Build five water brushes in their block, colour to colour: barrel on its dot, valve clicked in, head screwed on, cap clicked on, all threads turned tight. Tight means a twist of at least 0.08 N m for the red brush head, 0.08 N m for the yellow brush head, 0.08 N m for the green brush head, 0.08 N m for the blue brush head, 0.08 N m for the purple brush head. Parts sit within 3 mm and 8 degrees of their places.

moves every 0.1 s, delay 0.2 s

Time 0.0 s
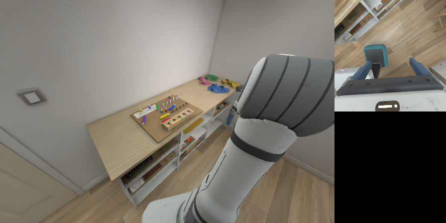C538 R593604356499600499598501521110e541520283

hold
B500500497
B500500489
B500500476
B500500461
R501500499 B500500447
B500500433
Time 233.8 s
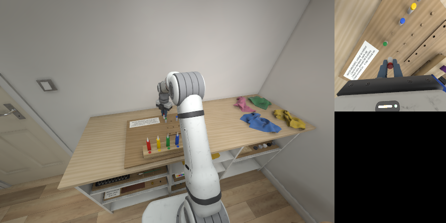C538 R492637407500600500586500449015e514538326

R476476451499482500500
R478478450499481500500
R481479448499480500500
R484480446499481500500
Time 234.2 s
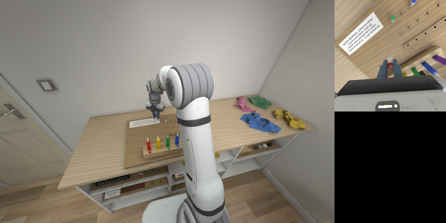C538 R480626387500600501597500474015e512528308

R488484447499481500500
R491489450500482500500
R495495457500484500500
R497500465499487500500
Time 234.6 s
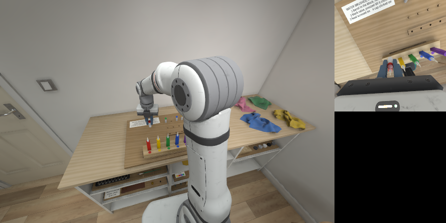C538 R473617365500600500600500503015e516521290

R498506478499492500500
R499509490499496500500
R500506496
R500503499
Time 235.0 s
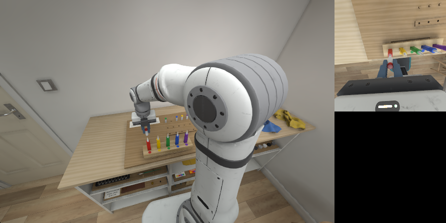C538 R471617349500600500597500522015e520519280

hold
R500500500
hold
hold
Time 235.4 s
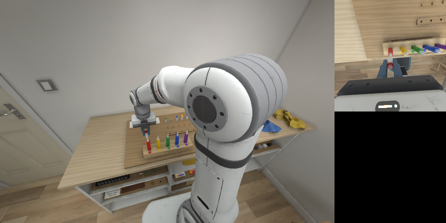C538 R471619348500600500597500524015e520519280

hold
R501502501
R502505502
R501509501
R500512500
R500513500
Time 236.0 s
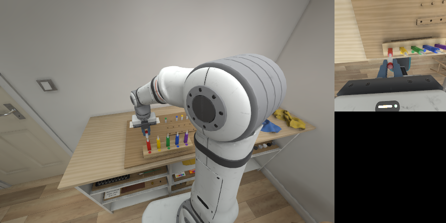C538 R472620348500600500597500523015e520519281

R500513500
R500513500
R500513500
R500511500
